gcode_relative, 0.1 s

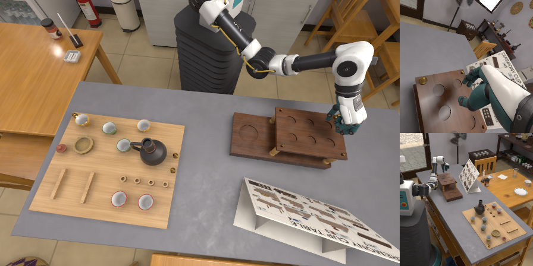R 658 -279 232, 1 0 -100, 94 -34 1, 33, tips 15 23 124, 23 71 125, 6 71 125, -10 40 66, -21 39 60. Base. Camera 437 -800 791, -22 34 -91, 81 59 3

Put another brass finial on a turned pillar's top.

G91 G1 X-1.2 Y-2.1 Z-0.1 A0.0 B0.0 C0.0 S33.0
